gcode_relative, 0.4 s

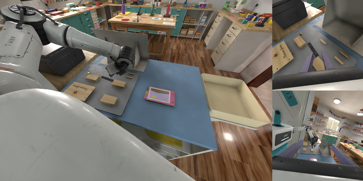R 425 -227 450, 2 100 -7, 99 -1 16, 128. L 448 427 82, 19 62 -76, 95 -32 -2, 36. Base. Head 34 50. Camera 134 43 471, 54 36 -76, 55 -83 0

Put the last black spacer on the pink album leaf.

T2 G91 G1 X-7.6 Y45.5 Z-10.1 A11.0 B-4.6 C21.6 S35.6
